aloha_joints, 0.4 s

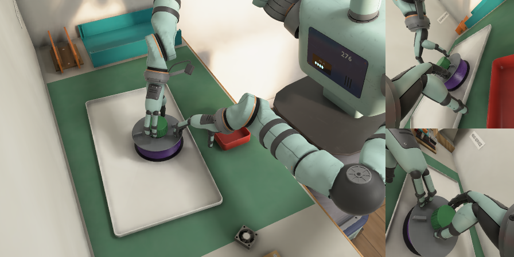R joints 120 71 -117 107 102 -29 25, 563 -173 84, 0 -1 -100, 74 67 -1, 64, tips 13 1 104, 18 78 105, 3 77 105. L joints 90 35 -79 110 49 -62 83, 492 -100 50, 18 -19 -96, -65 71 -27, 80, tips 13 7 104, 18 -86 105, 3 -86 105. Torso joints 159. Base. Camera 823 448 761, -35 -59 -72, -85 53 -2
[1.577, 0.615, -1.387, 1.928, 0.857, -1.082, 1.444, 1.00, 0.013, 0.007, 0.104, 0.018, -0.086, 0.105, 0.003, -0.086, 0.105, 2.095, 1.242, -2.042, 1.875, 1.780, -0.513, 0.437, 0.79, 0.013, 0.001, 0.104, 0.018, 0.078, 0.105, 0.003, 0.077, 0.105, 0.159, 0.000, 0.000, 0.000]

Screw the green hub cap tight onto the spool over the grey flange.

[1.582, 0.610, -1.398, 1.911, 0.884, -1.076, 1.431, 0.81, 0.013, 0.007, 0.104, 0.017, -0.086, 0.105, 0.003, -0.077, 0.107, 1.698, 1.176, -1.509, 1.526, 2.589, -1.129, -0.727, 0.71, 0.013, 0.005, 0.104, 0.018, 0.073, 0.105, 0.003, 0.073, 0.105, 0.159, 0.000, 0.000, 0.000]
